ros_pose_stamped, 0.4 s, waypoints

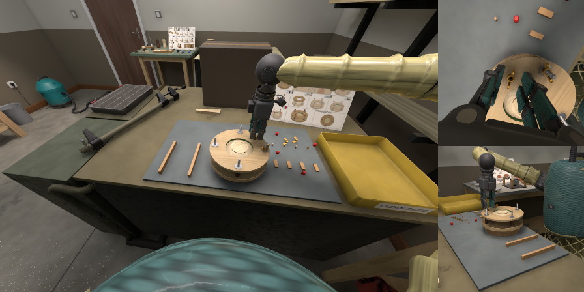R 615 -76 151, 1 1 -100, -100 -4 -1, 34. Camera 132 10 517, 72 10 -69, 13 -99 0
pose: {position: {x: 0.6153, y: -0.0758, z: 0.1509}, orientation: {x: -0.720, y: 0.693, z: 0.000, w: 0.006}}
gripper: {position: 0.0339}

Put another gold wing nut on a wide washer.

pose: {position: {x: 0.6147, y: -0.0752, z: 0.1355}, orientation: {x: -0.719, y: 0.695, z: 0.001, w: 0.007}}
gripper: {position: 0.0279}
